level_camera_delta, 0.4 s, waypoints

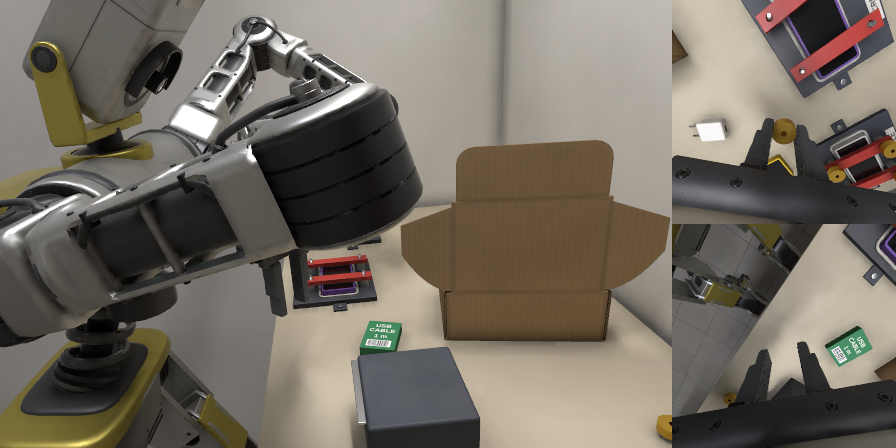R -88 310 560, 0 100 0, 62 0 78, 32. L 63 329 881, 0 100 0, -71 0 70, 25. Base. Camera 423, -3 35 94, 100 9 0

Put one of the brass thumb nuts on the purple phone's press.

R500500500 L461507470500406500492
